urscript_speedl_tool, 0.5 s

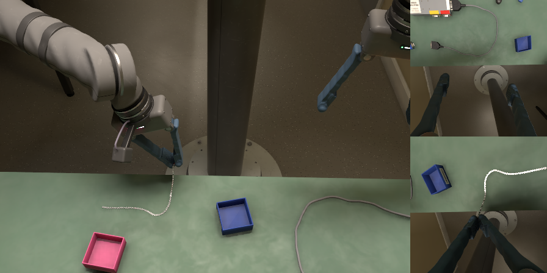R -65 618 419, 34 94 -1, -94 34 2, 0. L 259 435 392, 0 100 0, -98 0 21, 124. Camera 675, 0 79 61, 100 0 0

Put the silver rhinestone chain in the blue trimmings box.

speedl(in_tool([0.045, -0.041, -0.171, 0.00, -0.03, -0.09]), a=5) # right
rq_move(255) # right
speedl(in_tool([0.000, 0.000, 0.000, 0.00, 0.00, 0.00]), a=5) # left
rq_move(0) # left
